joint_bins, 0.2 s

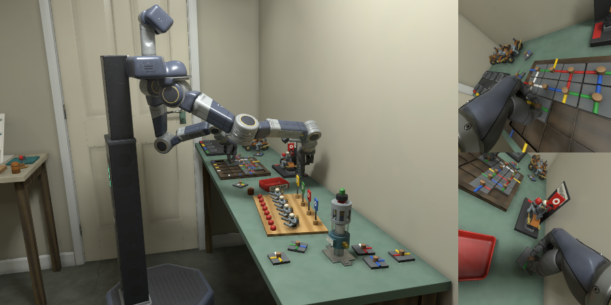R joints 37 65 -69 36 95 -70 -77, 620 -278 55, 0 0 -100, 42 91 0, 2, tips 15 33 125, 16 57 126, 6 44 65, -10 41 58, -21 40 53. L joints 15 13 -54 99 -27 -95 70, 447 107 33, 2 1 -100, -81 -59 -3, 3, tips 15 -32 125, 16 -57 126, 6 -44 64, -10 -42 57, -21 -42 52. Torso joints 611. Base. Camera -291 -1614 566, 38 89 -25, 92 -39 -2

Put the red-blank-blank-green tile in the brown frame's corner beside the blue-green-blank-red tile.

136 130 119 144 130 134 145 0 128 128 128 128 128 128 128 128 127 128 129 127 128 129 128 128 128 128 129 128 128 128 12 127 133 129 128 123 129 128 128 128 128 128 128 128 128 128 129 128 128 128
